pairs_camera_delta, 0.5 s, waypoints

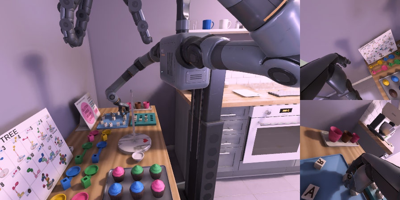R -216 124 1294, 3 95 31, 81 -21 55, 6, tips 16 30 123, 25 60 125, 6 44 73, -13 41 65. L -64 -107 261, 3 95 31, 97 -10 21, 96, tips 17 13 122, 29 -106 123, 6 -107 125, -18 -107 121. Base. Camera 549, -3 -95 -31

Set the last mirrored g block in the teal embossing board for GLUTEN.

R: position x=-1 y=-24 z=-8 rotation rx=+0.0 ry=+0.5 rz=+0.2 grip=-6 thumb thumb_x=+2 thumb_y=+11 thumb_z=-3 index index_x=-1 index_y=-11 index_z=-4 middle middle_x=+0 middle_y=+0 middle_z=-6 ring ring_x=+0 ring_y=+0 ring_z=-6 | L: position x=+0 y=+0 z=+0 | base forward=+0 left=+0 turn_left=+0.0
